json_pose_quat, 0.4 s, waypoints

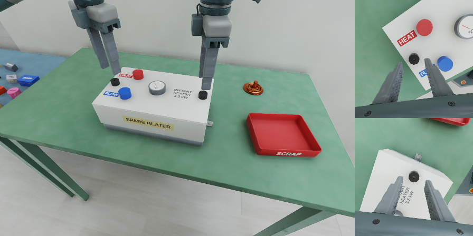R 526 -142 1000, 0 0 -100, -99 10 0, 46. L 630 124 1000, 0 0 -100, -71 -70 0, 46. Camera 134 -11 1279, 68 -10 -73, -14 -99 0
{"right": {"position": [0.526, -0.142, 1.000], "rotation": [0.001, -0.669, 0.743, 0.001], "gripper": 0.046}, "left": {"position": [0.630, 0.124, 1.000], "rotation": [0.000, -0.923, 0.384, 0.002], "gripper": 0.046}}

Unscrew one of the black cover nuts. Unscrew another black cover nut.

{"right": {"position": [0.525, -0.143, 0.953], "rotation": [0.001, -0.670, 0.742, 0.001]}, "left": {"position": [0.629, 0.123, 0.954]}}
